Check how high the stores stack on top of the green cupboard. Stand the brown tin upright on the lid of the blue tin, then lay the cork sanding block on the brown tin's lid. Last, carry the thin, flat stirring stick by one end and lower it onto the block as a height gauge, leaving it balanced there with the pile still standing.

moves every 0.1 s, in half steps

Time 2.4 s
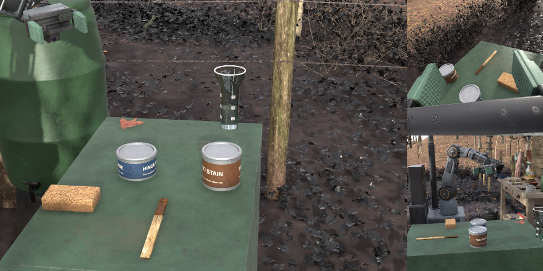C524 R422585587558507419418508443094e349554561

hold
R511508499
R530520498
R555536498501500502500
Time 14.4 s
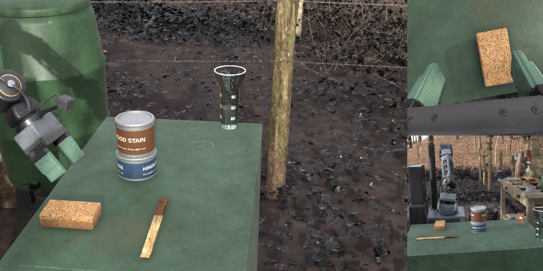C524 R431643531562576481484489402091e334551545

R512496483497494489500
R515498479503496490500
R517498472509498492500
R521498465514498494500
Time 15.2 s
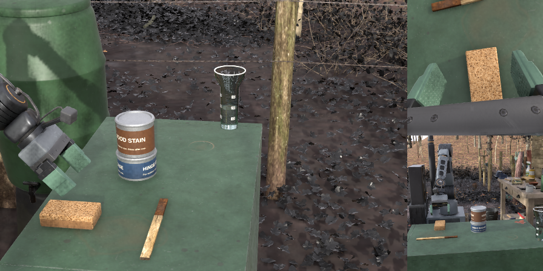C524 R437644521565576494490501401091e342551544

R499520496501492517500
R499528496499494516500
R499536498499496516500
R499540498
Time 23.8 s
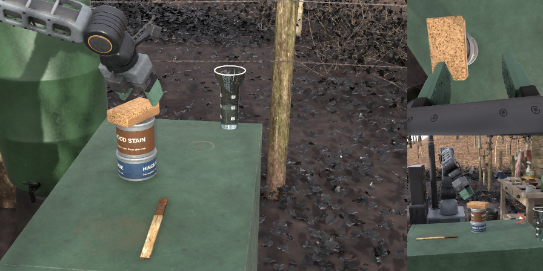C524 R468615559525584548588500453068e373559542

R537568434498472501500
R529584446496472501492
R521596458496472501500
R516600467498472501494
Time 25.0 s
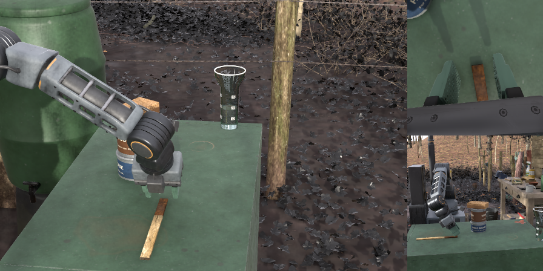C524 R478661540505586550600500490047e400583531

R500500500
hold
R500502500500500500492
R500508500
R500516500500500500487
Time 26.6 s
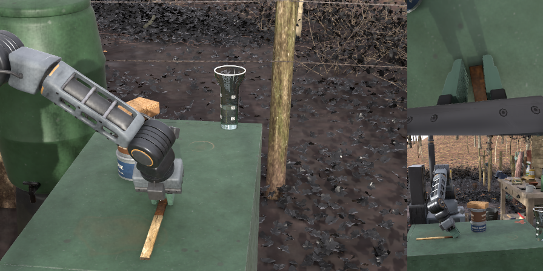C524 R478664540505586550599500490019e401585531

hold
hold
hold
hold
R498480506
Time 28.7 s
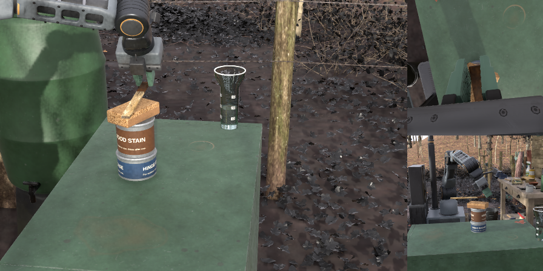C524 R466615592505586550599500490017e380564551

R486518569
R489516549
R492514535
R494508519
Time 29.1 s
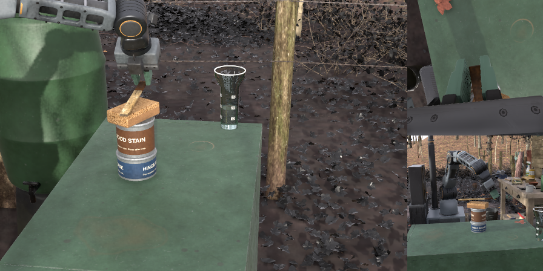C524 R464618602505586550599500490017e380564555

hold
hold
hold
R500510500
R500518500
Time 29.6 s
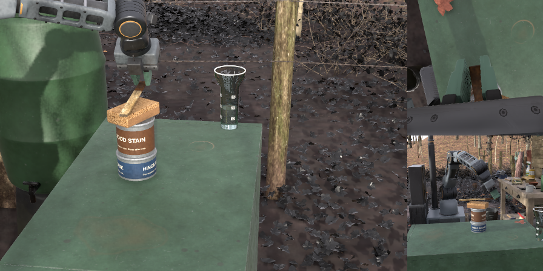C524 R464619602505586550599500490017e380564555

R500522500500502500500
R500516500
R500510500
hold
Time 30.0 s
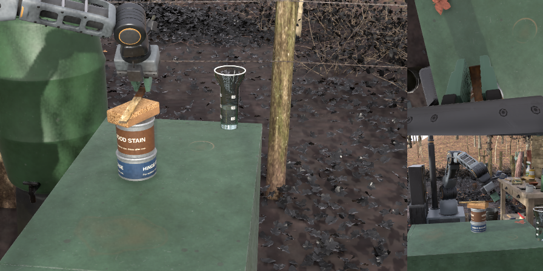C524 R463622602506586550599500489017e380564556

hold
R500500500500500500527
hold
hold
hold
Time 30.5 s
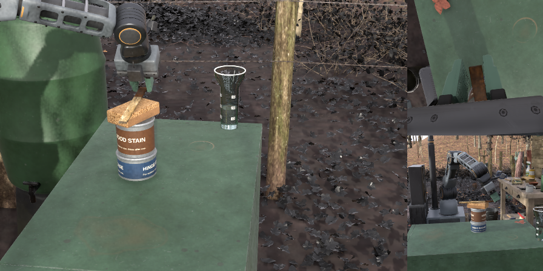C524 R464622602506586550599500489028e380564556

R500500500
hold
R501498498
R498482491
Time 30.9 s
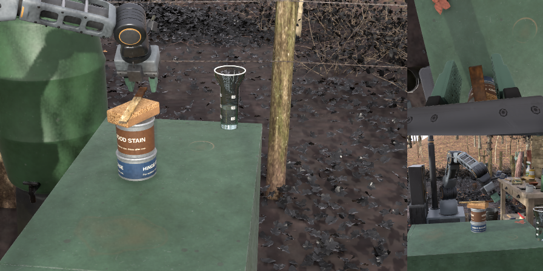C524 R464622602506586550599500489044e380564556

R499462483500500500504
R496444478
R497432476500500500512
R498424479
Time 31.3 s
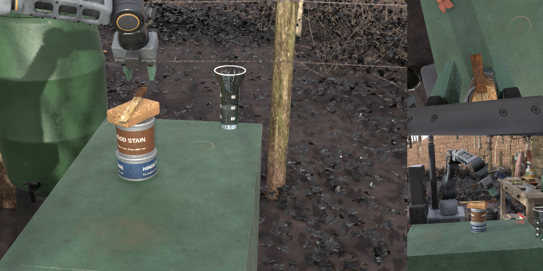C524 R463612598506586550599500489044e378562554

R499424483500500500516
R499438489
R498454491
R499476496
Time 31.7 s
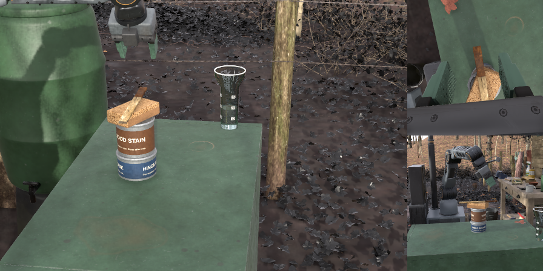C524 R463599595506586550599500489060e377562553

hold
R500500500
hold
hold
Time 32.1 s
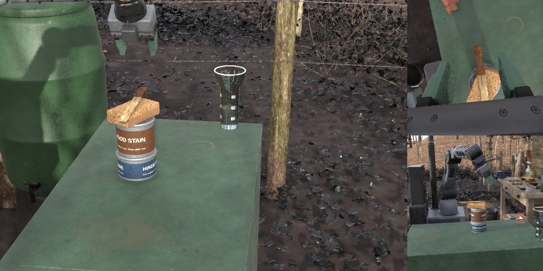C524 R463598595506586550599500489060e377562553

hold
hold
hold
hold
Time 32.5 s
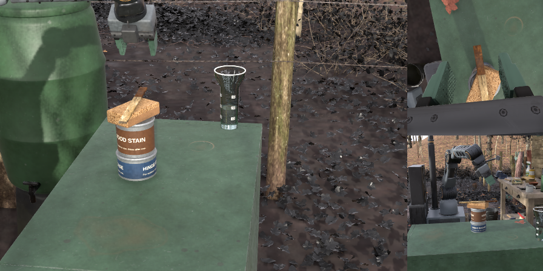C524 R463598595506586550599500489060e377562553

done
